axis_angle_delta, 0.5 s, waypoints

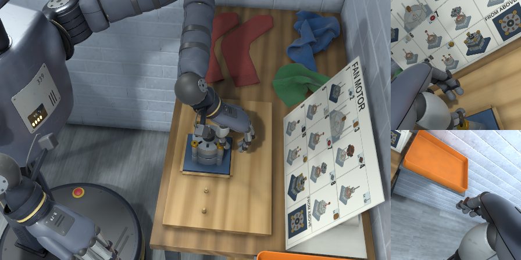R 405 -271 277, 0 0 -100, 100 0 0, 96, tips 15 -12 123, 21 106 124, 4 106 125, -13 107 122, -28 104 102. L 538 166 117, 0 0 -100, -91 -42 0, 20, tips 13 -33 123, 24 -67 125, 6 -67 125, -10 -41 66, -21 -39 59. Camera 721 -523 1049, -24 58 -78, 92 38 0

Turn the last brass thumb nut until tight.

right position: -0.1 0.0 0.0
left position: -1.6 -0.3 0.0; rotation: -0.40 -0.91 0.06 0.7; gripper: 3.0; thumb: 0.4 1.1 0.2; index: 0.0 0.1 0.0; middle: 0.0 0.0 0.0; ring: 0.0 0.0 -0.1; little: 0.0 0.0 0.0
